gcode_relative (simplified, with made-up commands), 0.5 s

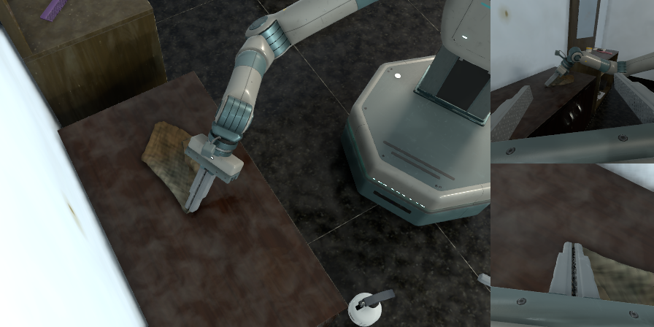R 794 -419 535, 64 -5 -77, -7 -100 1, 3. L 630 175 807, 4 -100 -7, -98 -5 21, 128. Camera 1133 -57 1664, -40 -25 -88, -55 83 1

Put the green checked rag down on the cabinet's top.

T1 G91 G1 X0.0 Y0.1 Z0.0 A0.0 B0.0 C0.0 S0.5
